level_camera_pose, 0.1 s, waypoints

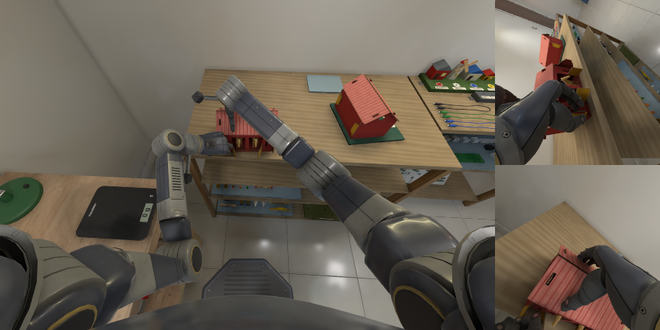R -53 533 547, 0 100 5, 1 -5 100, 96, tips 15 -10 124, 21 101 125, 4 102 125, -12 101 122, -28 100 104. L -102 603 443, 0 84 53, -99 6 -9, 13, tips 15 -33 124, 24 -61 126, 7 -61 125, -10 -40 66, -21 -39 60. Base. Head 0 58. Camera 1509, 0 85 53, 100 0 0
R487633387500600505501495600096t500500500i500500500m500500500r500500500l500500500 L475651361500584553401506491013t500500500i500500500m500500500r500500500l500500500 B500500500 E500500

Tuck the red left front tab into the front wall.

R487636386500600504502496600081t502516503i500494501m500493501l500501499 L475651361500585553401506491006t500496500i500505500m500504500r500500501l500499500
